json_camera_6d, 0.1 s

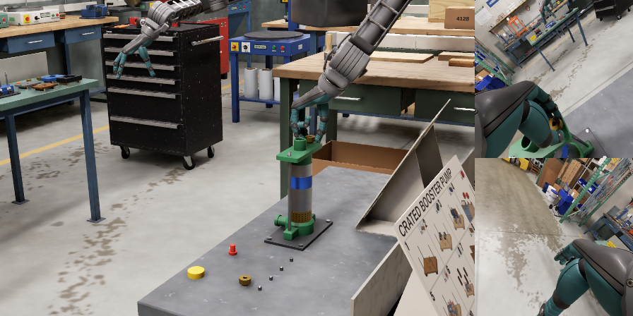R -351 -289 2198, 2 95 30, -97 9 -21, 96, tips 15 -12 123, 21 106 124, 4 106 125, -13 107 122. L 180 -54 1583, 2 95 30, 84 15 -53, 21, tips 15 -26 124, 24 -62 126, 6 -63 126, -10 -40 66. Base. Camera 663, -2 -95 -30
{"right": {"position": [-0.351, -0.289, 2.198], "rotation": [0.232, 0.285, -0.930, -0.972, 0.091, -0.215], "gripper": 0.096, "thumb": [0.015, -0.012, 0.123], "index": [0.021, 0.106, 0.124], "middle": [0.004, 0.106, 0.125], "ring": [-0.013, 0.107, 0.122]}, "left": {"position": [0.180, -0.054, 1.583], "rotation": [0.546, -0.260, 0.796, 0.837, 0.145, -0.527], "gripper": 0.021, "thumb": [0.015, -0.026, 0.124], "index": [0.024, -0.062, 0.126], "middle": [0.006, -0.063, 0.126], "ring": [-0.010, -0.040, 0.066]}, "base": [0.000, 0.000, 0.000]}

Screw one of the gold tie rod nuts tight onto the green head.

{"right": {"position": [-0.351, -0.289, 2.198], "rotation": [0.232, 0.285, -0.930, -0.972, 0.091, -0.215], "gripper": 0.096, "thumb": [0.015, -0.012, 0.123], "index": [0.021, 0.106, 0.124], "middle": [0.004, 0.106, 0.125], "ring": [-0.013, 0.107, 0.122]}, "left": {"position": [0.180, -0.054, 1.584], "rotation": [0.794, -0.197, 0.574, 0.607, 0.224, -0.762], "gripper": 0.017, "thumb": [0.015, -0.030, 0.124], "index": [0.023, -0.061, 0.126], "middle": [0.006, -0.060, 0.125], "ring": [-0.010, -0.040, 0.066]}, "base": [0.000, 0.000, 0.000]}
